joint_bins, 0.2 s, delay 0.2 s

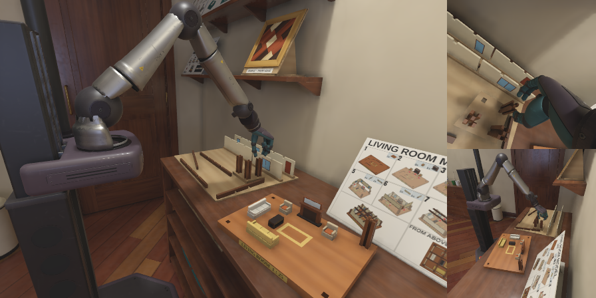R joints -1 47 1 93 -24 3 26, 657 32 134, 0 0 -100, 100 0 0, 32, tips 15 23 124, 23 70 126, 6 70 126, -10 40 66, -21 39 59. Torso joints 695. Base. Camera 71 -690 460, 46 83 -32, 88 -48 2

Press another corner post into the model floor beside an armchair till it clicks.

127 133 127 127 128 124 127 87 128 128 128 128 128 128 128 128 128 128 128 128 128 128 128 128 128 128 128
